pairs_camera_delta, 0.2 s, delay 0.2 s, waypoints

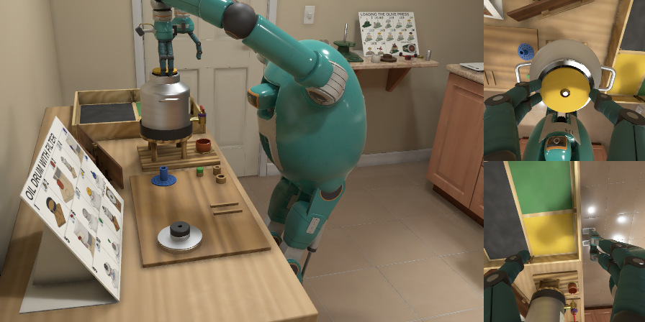R -232 -415 1853, -4 90 43, 97 -6 22, 108, tips 0 -63 145, 12 62 147, -12 62 146. L -244 -294 1495, -2 91 41, -29 -40 87, 70, tips 0 46 145, 12 -41 146, -12 -41 146. Base. Camera 683, 4 -91 -42

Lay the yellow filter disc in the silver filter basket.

R: position x=+0 y=+0 z=+0 rotation rx=+0.2 ry=-0.6 rz=-0.4 grip=+1 thumb thumb_x=+0 thumb_y=+0 thumb_z=+0 index index_x=+0 index_y=+1 index_z=+0 middle middle_x=+0 middle_y=+1 middle_z=+0 | L: position x=+0 y=+1 z=+1 rotation rx=+0.5 ry=-0.1 rz=+0.1 grip=+6 thumb thumb_x=+0 thumb_y=+4 thumb_z=+0 index index_x=+0 index_y=-3 index_z=+0 middle middle_x=+0 middle_y=-3 middle_z=+0 | base forward=+0 left=+0 turn_left=+0.0
